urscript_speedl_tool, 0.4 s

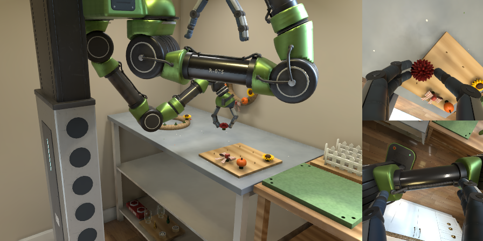R 86 21 807, -1 100 1, 90 1 -44, 126, tips 0 -75 146, 12 74 147, -12 74 147. L 207 449 1397, 1 100 0, 93 -1 -37, 40, tips 0 30 146, 12 -28 147, -12 -28 147. Base. Camera 1371, 0 30 96, 100 -1 0

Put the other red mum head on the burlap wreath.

speedl(in_tool([0.000, 0.000, 0.000, 0.00, 0.00, 0.00]), a=5) # right
rq_move(0) # right
set_thumb([0.000, 0.000, 0.000]) # right
set_index([0.000, 0.000, 0.000]) # right
set_middle([0.000, 0.000, 0.000]) # right
speedl(in_tool([0.155, -0.185, 0.001, 0.01, 0.01, -0.12]), a=5) # left
rq_move(180) # left
set_thumb([0.000, -0.003, 0.000]) # left
set_index([0.000, 0.000, 0.000]) # left
set_middle([0.000, 0.000, 0.000]) # left
set_base([0.000, 0.000, 0.000])
